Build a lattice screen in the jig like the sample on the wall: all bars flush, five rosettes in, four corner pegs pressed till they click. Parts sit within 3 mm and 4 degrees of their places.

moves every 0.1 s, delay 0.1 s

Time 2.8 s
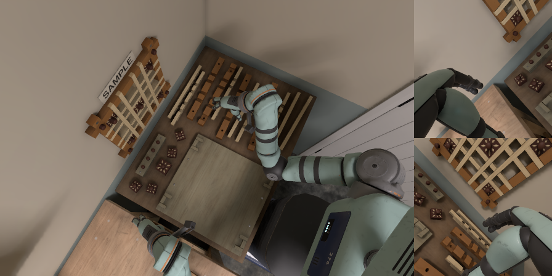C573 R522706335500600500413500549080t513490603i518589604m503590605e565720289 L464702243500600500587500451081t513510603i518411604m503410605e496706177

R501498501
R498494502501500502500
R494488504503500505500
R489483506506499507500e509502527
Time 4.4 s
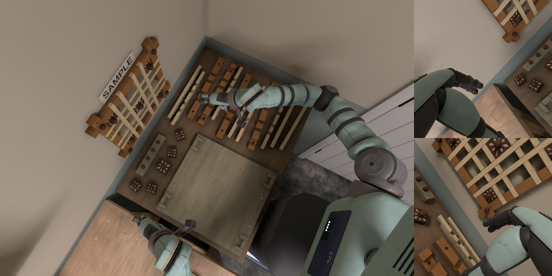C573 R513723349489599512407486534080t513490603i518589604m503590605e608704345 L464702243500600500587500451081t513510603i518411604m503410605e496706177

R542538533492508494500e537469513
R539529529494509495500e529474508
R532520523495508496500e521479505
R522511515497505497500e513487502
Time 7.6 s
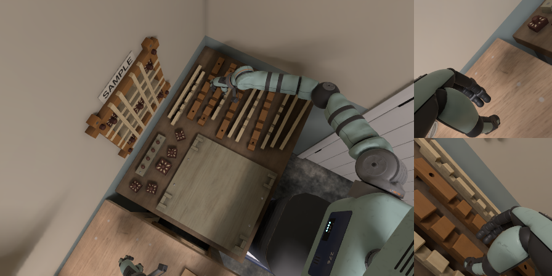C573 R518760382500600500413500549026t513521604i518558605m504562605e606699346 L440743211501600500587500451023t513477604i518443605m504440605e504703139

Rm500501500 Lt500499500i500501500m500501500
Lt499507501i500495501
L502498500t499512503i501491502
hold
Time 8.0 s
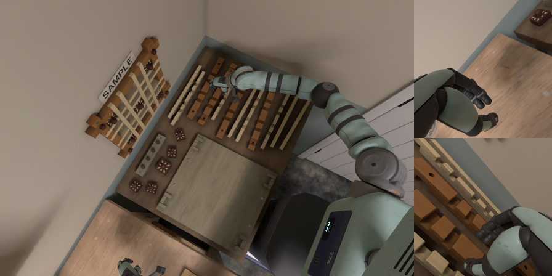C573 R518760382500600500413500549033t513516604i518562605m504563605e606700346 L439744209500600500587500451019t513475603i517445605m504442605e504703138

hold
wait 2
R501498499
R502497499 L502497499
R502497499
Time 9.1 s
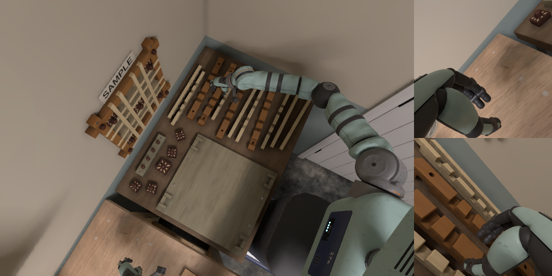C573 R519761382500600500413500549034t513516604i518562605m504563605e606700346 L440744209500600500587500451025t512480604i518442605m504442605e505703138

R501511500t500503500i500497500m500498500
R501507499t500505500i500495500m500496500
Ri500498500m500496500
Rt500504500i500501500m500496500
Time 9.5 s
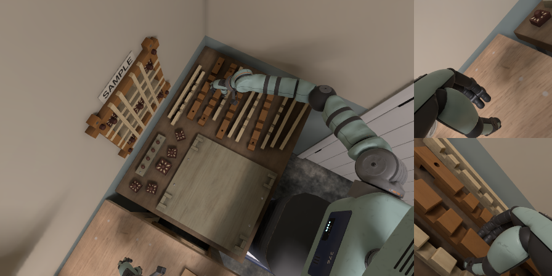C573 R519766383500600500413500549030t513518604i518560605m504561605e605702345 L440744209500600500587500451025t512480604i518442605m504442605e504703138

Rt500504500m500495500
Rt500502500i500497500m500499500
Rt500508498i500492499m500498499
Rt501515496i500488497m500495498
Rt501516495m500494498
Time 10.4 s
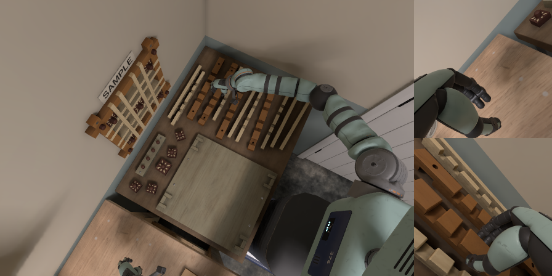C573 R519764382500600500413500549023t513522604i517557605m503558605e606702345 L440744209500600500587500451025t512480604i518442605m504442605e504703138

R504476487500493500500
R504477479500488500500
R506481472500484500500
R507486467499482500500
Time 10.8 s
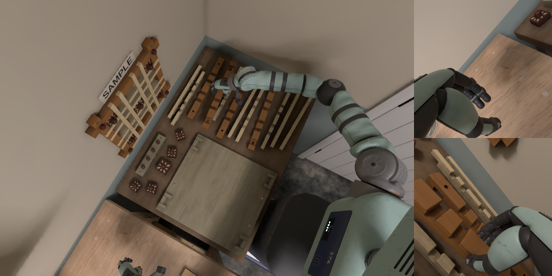C573 R519755377500600500408500539023t513522604i517557605m503558605e611698348 L440744209500600500587500451025t512480604i518442605m504442605e505703138

R507491466499481500500
R507495465499481500500
R507498465499481500500
R507499466499481500500
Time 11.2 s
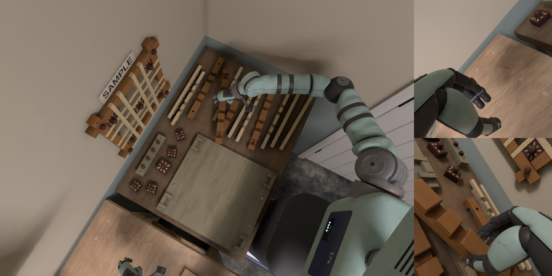C573 R522752360500600500400500509023t513522604i517557605m503558605e617696349 L440744209500600500587500451025t512480604i518442605m504442605e505703138

R507498465499480500500
R508498465499480500500
R508499465500481500500
R507499465500481500500
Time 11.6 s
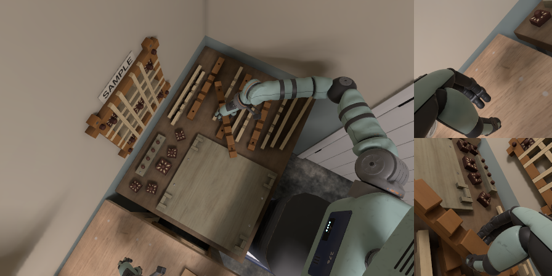C573 R524751347499600500401499483023t513522604i517557605m503558605e619696349 L440744209500600500587500451025t512480604i518442605m504442605e504703138

R507499465499480500500
R507499465499480499500
R507499465499481499500
R507498465499481500500
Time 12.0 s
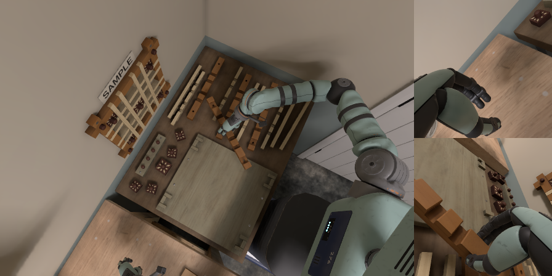C573 R527752330500600500412500452023t513522604i517557605m503558605e619698349 L440744209500600500587500451025t512480604i518442605m504442605e504703138

R507498465499481500500
R507499465500480500500
R507501466500480500500
R507502466499482500500
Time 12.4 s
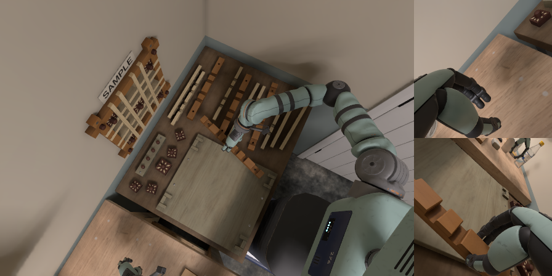C573 R529752317500600500427500431023t513522604i517557605m503558605e616700348 L440744209500600500587500451025t512480604i518442605m504442605e504703138

R506503470499484500500
R505505475500486500500
R504504484500491500500
R503502492500495500500
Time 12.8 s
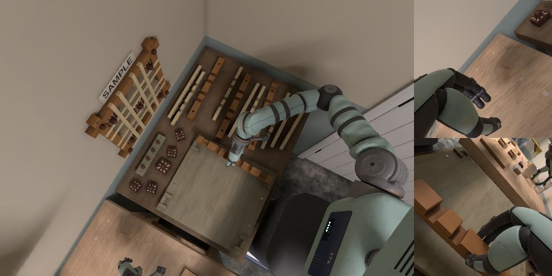C573 R532754303500600500448500414023t513522604i517557605m503558605e611703346 L439744209500600500587500451025t512480604i518442605m504442605e504703138

R502500496 L501498500
hold
hold
R500503502
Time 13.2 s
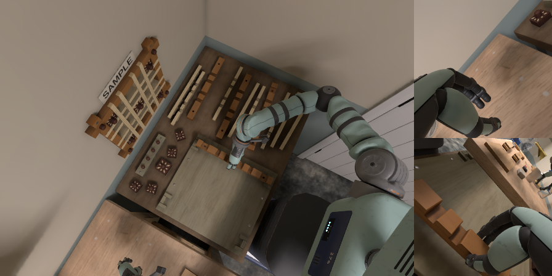C573 R532755302500600500451500413023t513522604i517557605m503558605e610704345 L439744209500600500587500451025t512480604i518442605m504442605e504703138

R500508503500499500500
R500508502
R501506500
R501505499
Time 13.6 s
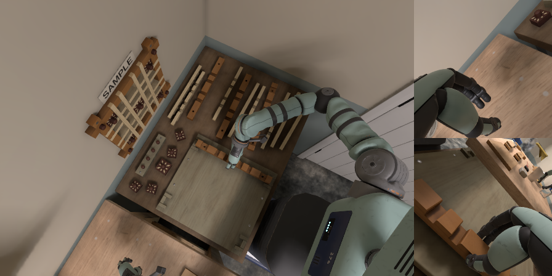C573 R531759303500600500452500412023t513522604i517557605m503558605e610706344 L439744209500600500587500451025t512480604i518442605m504442605e504703138

R501506500
hold
hold
hold
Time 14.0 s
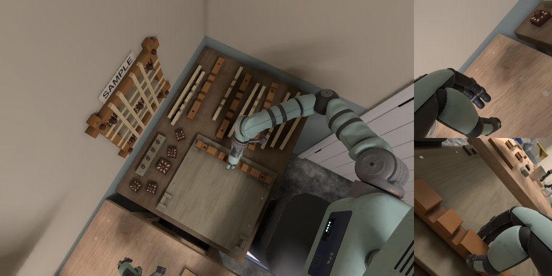C573 R532761303500600500452500412023t513522604i517557605m503558605e610707344 L439744209500600500587500451025t512480604i518442605m504442605e504703138

R501502500
R501505499t501513496i500492498m500495498
Rt500504499i500497499m500498499
R501499500t500499500i500501500m500501500
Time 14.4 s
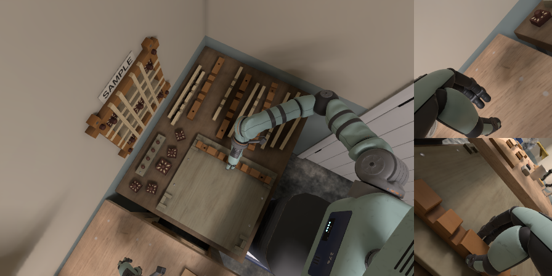C573 R532762302500600500452500412023t513522604i518557605m503558605e610708343 L439744209500600500587500451025t512480604i518442605m504442605e504703138

R501498500t500499500i500502500m500502500
R501497500t500498500i500502500m500502500
R501494500t500498500i500502500m500502500
R501489500t500497500i500503500m500503500
R503484502500502500500i500502500m500502500
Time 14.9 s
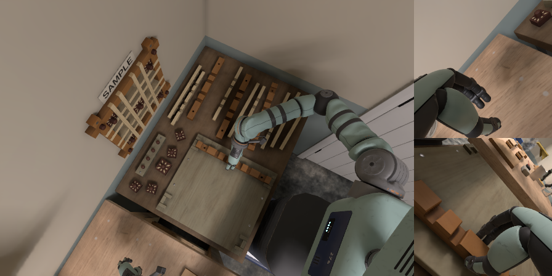C573 R532761303500600500452500412028t513519604i518560605m503560605e610707343 L439744209500600500587500451025t512480604i518442605m504442605e504703138

R505480506500505500500t500498500
R509482512500510500500
R514487518500514500500t500499500
R516491522499517500500
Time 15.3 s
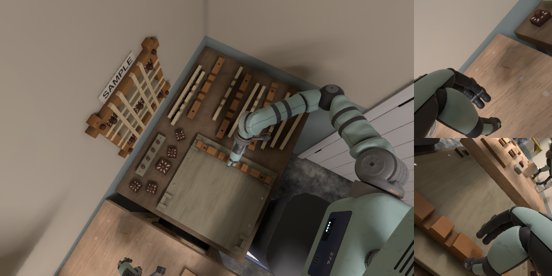C573 R533754305500600500444500417032t512517604i518562605m503562605e614702346 L439744209500600500587500451025t512480604i518442605m504442605e504703138

R517493523499519500500
R517496523500519500500
R516498523500518500500
R516498524500519500500
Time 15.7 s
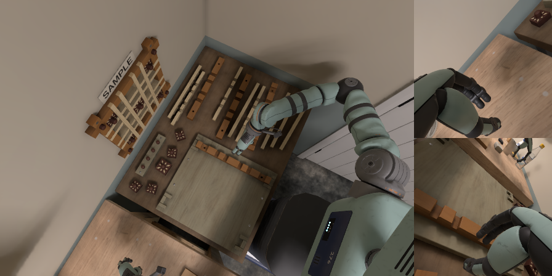C573 R541752315500600499424500436033t512516604i518562605m503562605e627697349 L440744209500600500587500451025t512480604i518442605m504442605e504703138

R517499524500519500500
R517499523500518500500
R516499523501519499500
R516499523501519499500
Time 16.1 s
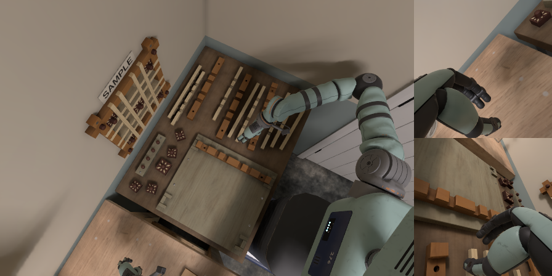C573 R548751326500600499408499460033t512516604i518562605m503562605e638690349 L439744209500600500587500451025t512480604i518442605m504442605e504703138

R516499523500519500500
R517499523500519500500
R517499523500519500500
R516500523501519500500
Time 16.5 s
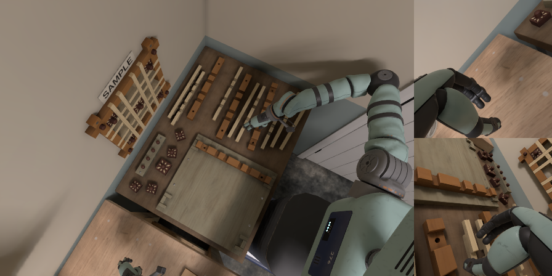C573 R555752336500600499401500489033t512516604i518562605m503562605e647684348 L439744209500600500587500451025t512480604i518442605m504442605e504703138

R516502523501518500500
R516506523500519500500
R517510523501519500500
R516512521501517500500
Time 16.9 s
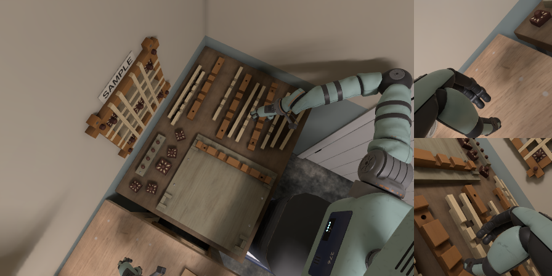C573 R562753347500600499402500518033t512516604i518562605m503562605e653680347 L440744209500600500587500451025t512480604i518442605m504442605e504703139

R513513517500514500500
R508510511501510499500
R504506505501505499500
R502502502
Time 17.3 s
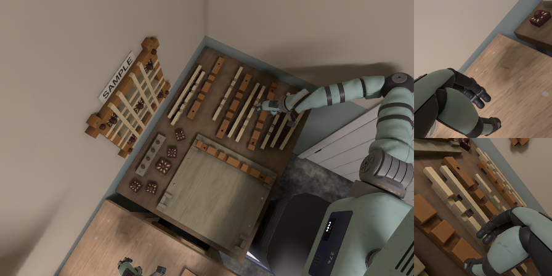C573 R567759354500600499407500537033t512516604i518562605m503562605e656684345 L440744209500600500587500451025t512480604i518442605m504442605e504703139

hold
R501499499
hold
R501499499
R501504499500501501500
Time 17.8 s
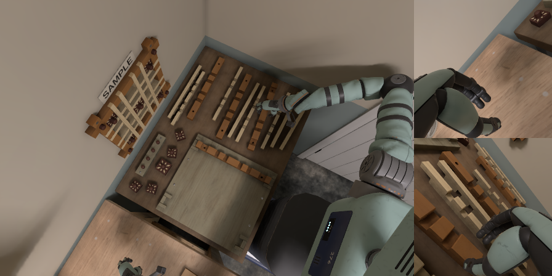C573 R568760355501600500408501539033t512516604i518562605m503562605e656684345 L440744209500600500587500451025t512480604i518442605m504442605e504703139

R501509499
R501511499
R501511499t500503500i500498500m500497500
R501507499t500505500i500496500m500495500
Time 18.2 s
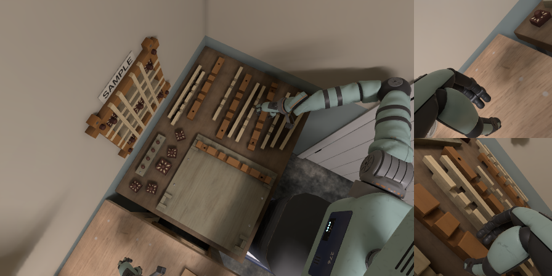C573 R568764355500600500408500540033t512516604i518562605m503562605e657688344 L440744209500600500587500451025t512480604i518442605m504442605e504703139

R501502499i500496500
Rt500504500i500495500m500501500
Rt500499500i500495500
Rt500503499i500498499m500498499
Rt501510497i500494498m500495499
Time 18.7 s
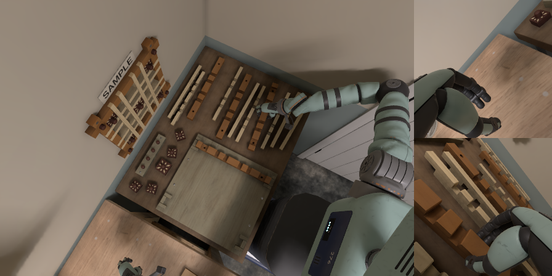C573 R568766355500600500408500540026t513520604i518558606m503560605e656690343 L439744209500600500587500451025t512480604i518442605m504442605e504703139

Rt502518495i500491497m501493498
hold
R500494499i499490498m500494499
R500488499
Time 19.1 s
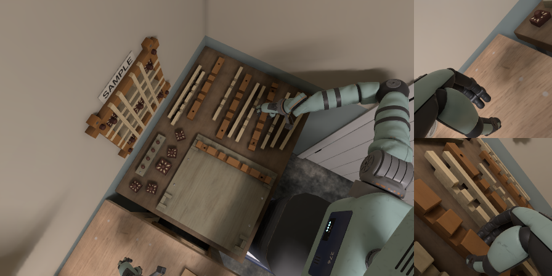C573 R568766355500600500408500540023t513522604i518557605m504558605e656690343 L440744209500600500587500451025t512480604i518442605m504442605e504703139

R499480496500498500500i499490497
R496474491500497500500
R489473480500493500500
R482477469500488500500
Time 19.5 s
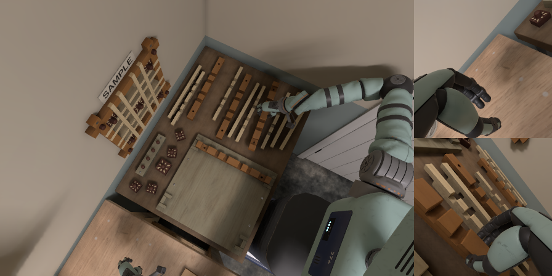C573 R567759353500600500408500538023t513522604i517557605m503558605e656684345 L440744210500600500587500451025t512480604i518442605m504442605e504703139

R477484461500485500500
R475491456499484500500
R473495454499483501500
R473497453499482501500
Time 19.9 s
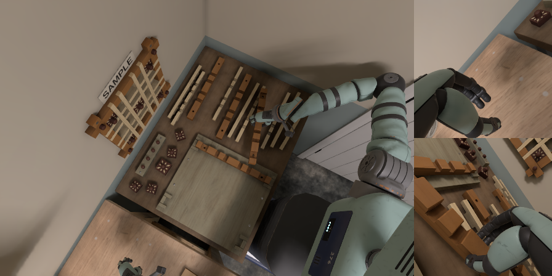C573 R557752337500600500402500518023t513522604i517557605m503557605e650687347 L439744209500600500587500451025t512480604i518442605m504442605e504703139

R474497452499482500500
R474498453500483500500
R473498453500483500500
R473498453500483500500
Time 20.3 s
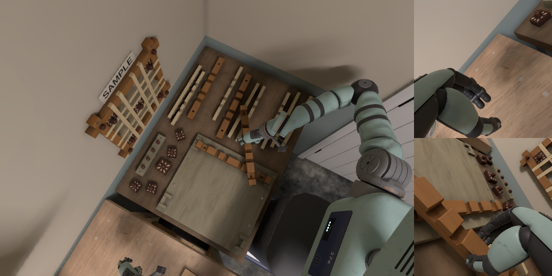C573 R545752317500600500400500491023t513522604i517557605m503557605e635699347 L439744209500600500587500451025t512480604i518442605m504442605e504703139

R473498453499482501500
R473498454499482501500t500516496m501494498
R474497454500483500500
R474497453499483500500
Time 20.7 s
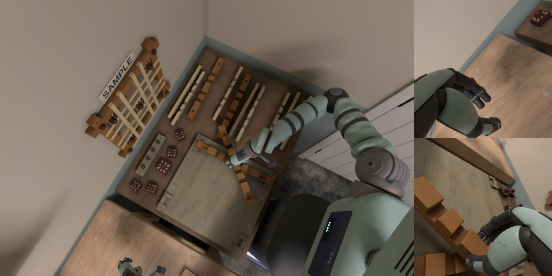C573 R531752296500600500407500464023t513522604i517557605m503557605e615708344 L439744209500600500587500451025t512480604i518442605m504442605e504703138

R474498454499483501500
R474498454500483501500
R474497454500483501500
R474498454499483500500e456504470
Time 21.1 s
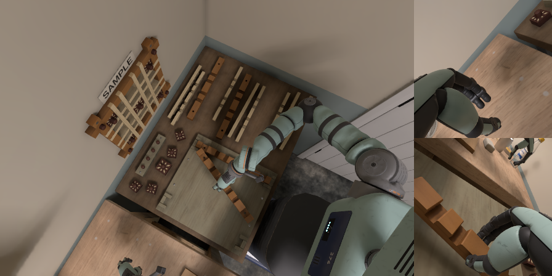C573 R519752276501600500419500441023t512522604i517557605m504558605e594711336 L439744209500600500587500451025t512480604i518442605m504442605e504703138

R474499455499483500500
R474500455499483501500
R475502458499484501500
R479505463499486501500
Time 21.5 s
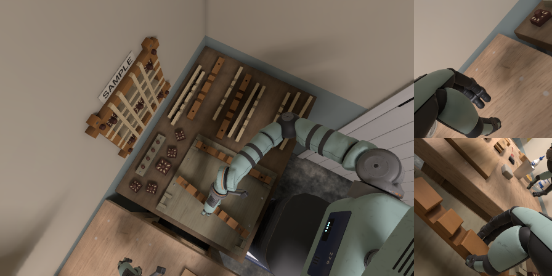C573 R506752255501600500438500421023t512522604i517557605m504558605e574711322 L439744209500600500587500451025t512480604i518442605m504442605e504703138

R486505475499491501500
R493503488500496501500
R498501496
R501499500499500501500
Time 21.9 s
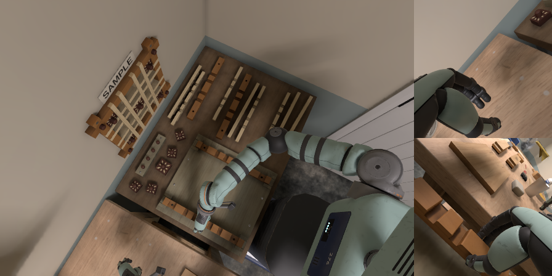C573 R499755244501600500451500413023t512522604i517557605m504558605e565711310 L439744209500600500587500451025t512480604i518442605m504442605e504703138

hold
hold
hold
hold
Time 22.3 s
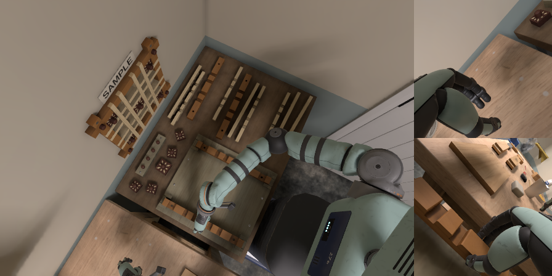C573 R499755243500600499451499413023t512522604i517557605m504558605e565711310 L439744209500600500587500451025t512480604i518442605m504442605e504703138

R501498501
R501498502
hold
hold
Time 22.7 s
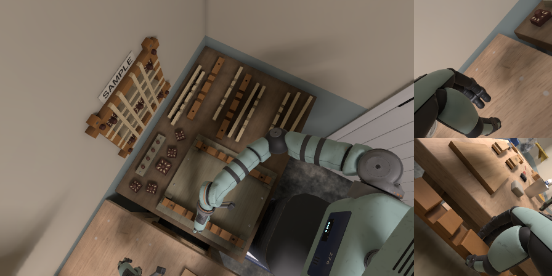C573 R499755244500600499451499413023t512522604i517557605m504558605e565711310 L439744209500600500587500451025t512480604i518442605m504442605e504703138

hold
R503503501502501502500
R504507501503501504500
R504507500502500503500
R503506500501500501500t502516495i500491498m500494497
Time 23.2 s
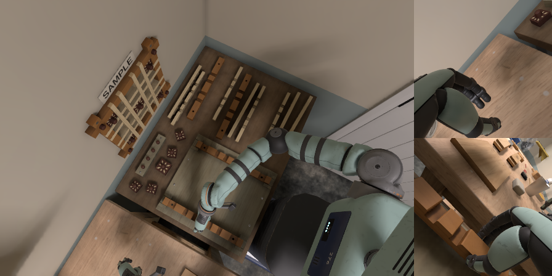C573 R499757244498600502450500413023t512522604i517557605m504558605e566712311 L439744209500600500587500451025t512480604i518442605m504442605e504703138

R501506501
R501505500
R501502500
hold
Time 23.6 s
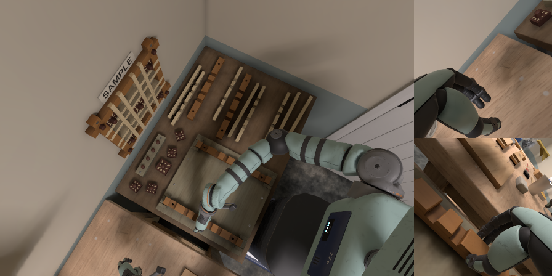C573 R499761244497600502450501413023t513522604i518557605m504558605e567714310 L439744209500600500587500451025t512480604i518442605m504442605e504703138

hold
R502501500
R502503500
R501502500
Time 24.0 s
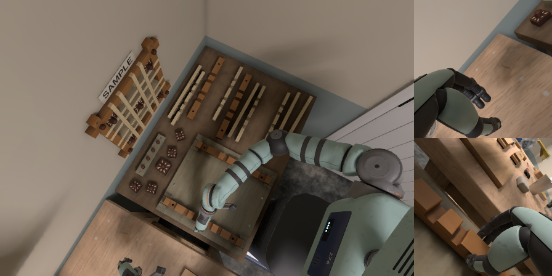C573 R499762244497600503450501413023t513522604i518557605m504558605e567714310 L439744209500600500587500451025t512480604i518442605m504442605e504703138

R501501500t501511497i500493498m500495498
Rt500504499i500498499m500498499
R502499501t500499500i500501500m500501500
R502498501t500499500i500502500m500502500
R502497501t500498500i500502500m500502500
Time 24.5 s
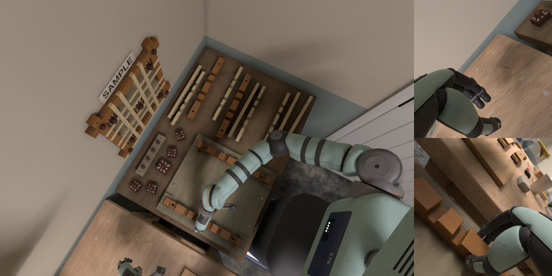C573 R499763244497600502450501413025t513521604i518558605m503559605e567714309 L439744209500600500587500451025t512480604i518442605m504442605e504703138

R501494500t500498500i500502500m500502500
R501490501t500498500i500502500m500502500
R503484505500502500500t500497500m500501500
R505479512500504500500m500501500
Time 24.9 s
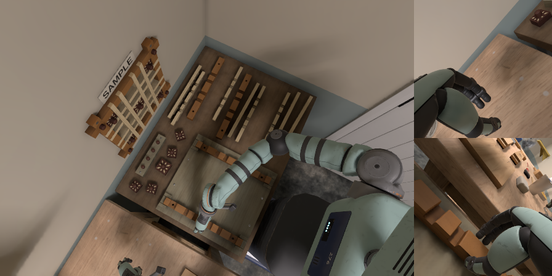C573 R499761244497600502450501413029t512519604i518561605m503561605e567714310 L439744209500600500587500451025t512480604i518442605m504442605e504703138

R508480526500509500500i500501500
R511484538499513500500
R514490546499515500500
R516494551500517499500e531501531
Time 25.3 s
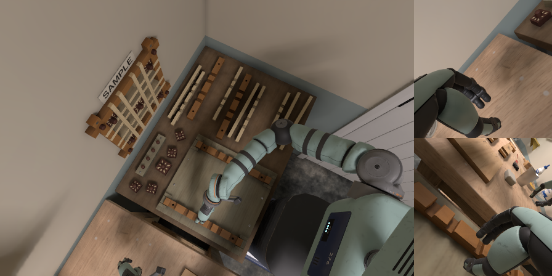C573 R502753254497600502439500420033t512517604i518562605m503562605e572711320 L439744209500600500587500451025t512480604i518442605m504442605e504703138

R516497552500518499500e534501528
R515499552500518500500
R515499552500518500500
R516499551499518499500
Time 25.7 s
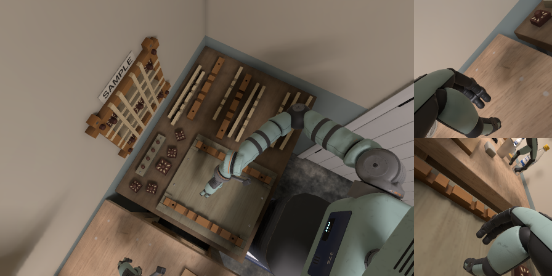C573 R509751277498600502420500440033t512517604i518562605m503562605e588710333 L439744209500600500587500451025t512480604i518442605m504442605e504703138

R516500551500518499500
R515500552500518500500
R515499553500518500500
R516499552500518499500
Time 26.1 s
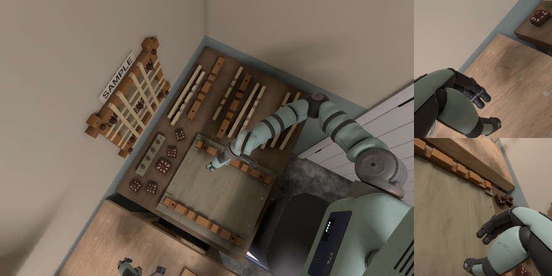C573 R516752300499600502407499464033t512517604i518562605m503562605e604708342 L439744209500600500587500451025t512480604i518442605m504442605e504703138

R516499551500519499500
R515499551500518500500
R515499551500518500500
R515498552500518500500
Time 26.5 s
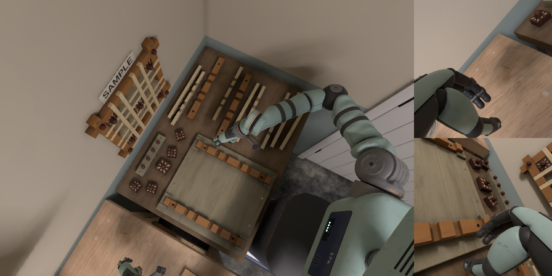C573 R523752323500600501400500491033t512517604i518562605m503562605e617703347 L439744209500600500587500451025t512480604i518442605m504442605e504703138

R515499552500518500500
R515500551500518499500
R515502550500518500500
R515507548501518500500
